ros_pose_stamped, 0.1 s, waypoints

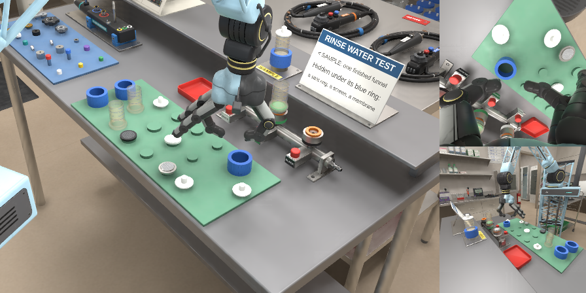R 641 -251 945, 0 3 -100, -29 96 3, 42, tips 0 -34 158, 30 124 157, 0 31 160, -30 124 157. Camera -231 -595 1626, 73 32 -60, 42 -91 4
pose: {position: {x: 0.6407, y: -0.2514, z: 0.9449}, orientation: {x: -0.148, y: 0.989, z: 0.015, w: 0.001}}
gripper: {position: 0.0416}
thumb: {thumb_x: 0.0000, thumb_y: -0.0336, thumb_z: 0.1575}
index: {index_x: 0.0303, index_y: 0.1243, index_z: 0.1569}
middle: {middle_x: 0.0000, middle_y: 0.0312, middle_z: 0.1605}
ring: {ring_x: -0.0303, ring_y: 0.1245, ring_z: 0.1571}

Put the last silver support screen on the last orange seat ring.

pose: {position: {x: 0.5803, y: -0.1692, z: 0.9249}, orientation: {x: -0.149, y: 0.989, z: 0.018, w: 0.001}}
gripper: {position: 0.0425}
thumb: {thumb_x: 0.0000, thumb_y: -0.0335, thumb_z: 0.1576}
index: {index_x: 0.0303, index_y: 0.1241, index_z: 0.1573}
middle: {middle_x: 0.0000, middle_y: 0.0314, middle_z: 0.1604}
